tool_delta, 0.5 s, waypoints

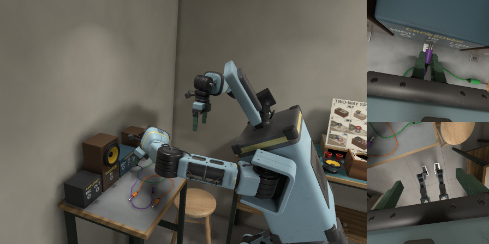R 109 470 1209, 0 100 0, 42 0 91, 110. L -204 688 1174, -43 88 18, 37 -1 93, 13. Camera 742, 2 36 93, 100 -6 0

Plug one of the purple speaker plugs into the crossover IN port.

R501500500 L524499513501500500487
